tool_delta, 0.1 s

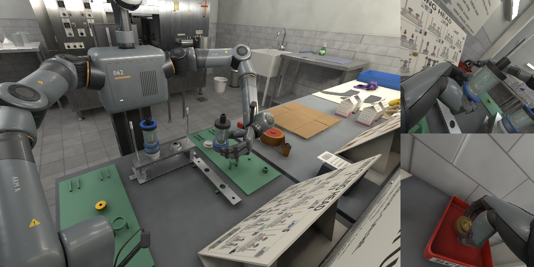R -100 498 41, 10 99 -13, 41 -16 -90, 44, tips 17 16 123, 26 77 124, 6 76 124, -13 42 57. L 90 371 500, -97 21 -15, -16 -1 99, 46, tips 16 -14 123, 26 -77 125, 6 -76 124, -14 -43 56. Base. Camera 527, 2 55 84, 100 -4 0

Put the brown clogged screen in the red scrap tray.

R500500499500500500485t501506499i500496500m500497500r500501500 L501500500500500500485t504481497i499511498m500508498r500501501
